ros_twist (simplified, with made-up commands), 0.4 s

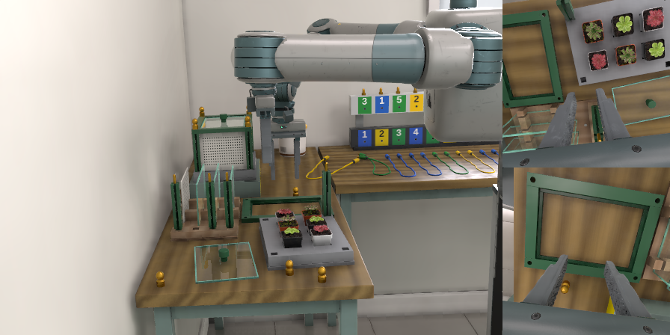R 513 -241 100, 0 0 -100, 99 14 0, 60. L 536 -19 212, 0 0 -100, -16 99 0, 33. Base. Camera 334 1522 586, 15 -96 -25, -99 -14 -5

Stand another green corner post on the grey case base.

right_twist: {linear: {x: 0.000, y: 0.000, z: 0.000}, angular: {x: 0.00, y: 0.00, z: 0.00}}
right_gripper: {position: 0.060}
left_twist: {linear: {x: 0.175, y: 0.049, z: -0.027}, angular: {x: 0.00, y: 0.01, z: -0.06}}
left_gripper: {position: 0.033}
cmd_vel: {linear: {x: 0.000, y: 0.000}, angular: {z: 0.000}}
